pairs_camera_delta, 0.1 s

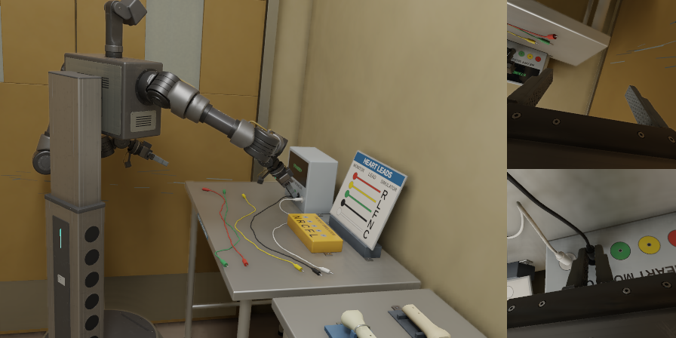R 168 106 2082, 52 77 37, -25 -28 93, 12. L -413 -35 2227, 77 44 47, -44 -19 88, 110. Base. Camera 688, 9 -96 -26

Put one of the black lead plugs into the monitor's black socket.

R: position x=-1 y=-1 z=-1 rotation rx=-0.5 ry=-0.1 rz=+0.1 grip=+12 | L: position x=+0 y=+0 z=+0 | base forward=+0 left=+0 turn_left=+0.0
